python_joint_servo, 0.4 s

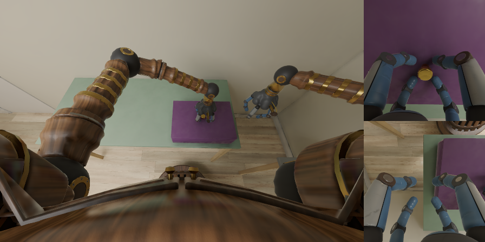R joints 80 92 -109 120 84 -74 -4, 507 -454 1056, -5 0 -100, 72 70 -4, 56, tips 0 -38 179, 38 0 179, 0 38 179, -38 0 179. L joints 2 83 -115 93 80 -65 49, 545 -161 939, 1 -1 -100, -70 72 -1, 57, tips 0 38 179, 38 0 178, 0 -38 178, -39 0 178. Torso joints 490. Base. Head 0 62. Camera 101 -5 1715, 46 0 -89, 0 -100 0
right.servo_j([1.403, 1.613, -1.906, 2.099, 1.469, -1.298, -0.069])
right.gripper.move(0.056)
right.move_thumb(0.000, -0.038, 0.179)
right.move_index(0.038, 0.000, 0.179)
right.move_middle(0.000, 0.038, 0.179)
right.move_ring(-0.038, 0.000, 0.179)
left.servo_j([0.041, 1.452, -2.000, 1.625, 1.400, -1.141, 0.849])
left.gripper.move(0.057)
left.move_thumb(0.000, 0.038, 0.179)
left.move_index(0.038, 0.000, 0.178)
left.move_middle(0.000, -0.038, 0.178)
left.move_ring(-0.039, 0.000, 0.178)
torso.move(0.490)
base.move(0.000, 0.000, 0.000)
head.move(0.000, 1.083)

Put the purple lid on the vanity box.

left.servo_j([0.044, 1.468, -1.978, 1.634, 1.428, -1.171, 0.840])
left.gripper.move(0.064)
left.move_thumb(0.000, 0.041, 0.179)
left.move_index(0.041, 0.000, 0.179)
left.move_middle(0.000, -0.042, 0.178)
left.move_ring(-0.041, 0.000, 0.178)
head.move(0.002, 1.083)
